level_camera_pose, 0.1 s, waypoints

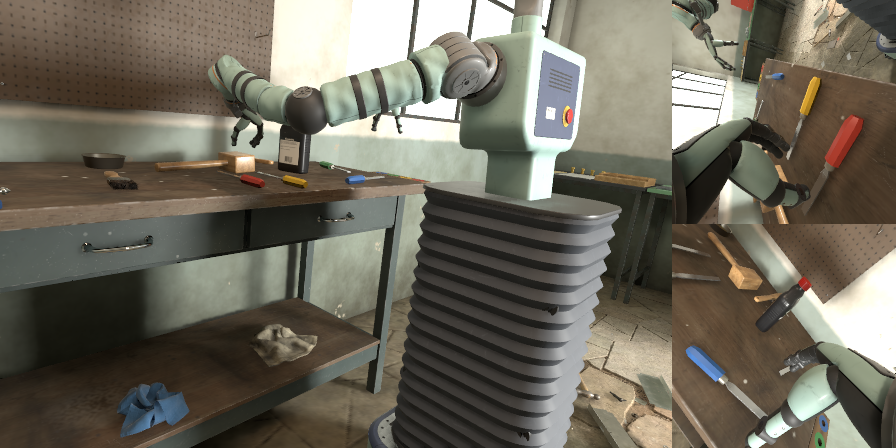R 171 23 1522, 0 100 0, -82 0 58, 81, tips 13 -10 103, 18 89 104, 3 90 105. L -239 89 1234, -32 89 34, -73 0 -69, 46, tips 12 -10 104, 18 -68 105, 4 -69 105. Base. Camera 1085, 2 23 97, 100 -9 0
R543506630500600500418500558081t500500500i500500500m500500500 L440522559468589534427500431046t500500500i500500500m500500500 B500500500

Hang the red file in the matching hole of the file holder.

R543506631500600500418500558081 L437525557468588534427500431046 B501500500
